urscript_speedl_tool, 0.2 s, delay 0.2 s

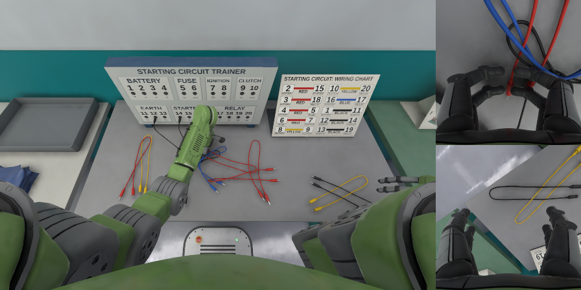R 643 618 153, 3 100 6, -87 0 49, 126, tips 18 -74 147, 18 74 147, -18 74 147, -18 -74 147. L -64 774 430, -6 100 2, -35 0 -94, 13, tips 18 15 130, 18 -13 129, -18 -13 129, -18 12 127. Base. Head 0 60. Camera 1597, 0 87 50, 100 0 0

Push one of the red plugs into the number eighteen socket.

speedl(in_tool([0.000, 0.000, 0.000, 0.00, 0.00, 0.00]), a=5) # right
rq_move(0) # right
set_thumb([0.000, 0.000, 0.000]) # right
set_index([0.000, 0.000, 0.000]) # right
set_middle([0.000, 0.000, 0.000]) # right
set_ring([0.000, 0.000, 0.000]) # right
speedl(in_tool([-0.006, 0.003, -0.103, 0.00, 0.00, 0.00]), a=5) # left
rq_move(193) # left
set_thumb([0.000, 0.043, 0.007]) # left
set_index([0.000, -0.047, 0.000]) # left
set_middle([0.000, -0.042, 0.000]) # left
set_ring([0.000, 0.029, -0.003]) # left
set_base([0.000, 0.000, 0.00])
set_head([0.00, 0.00])
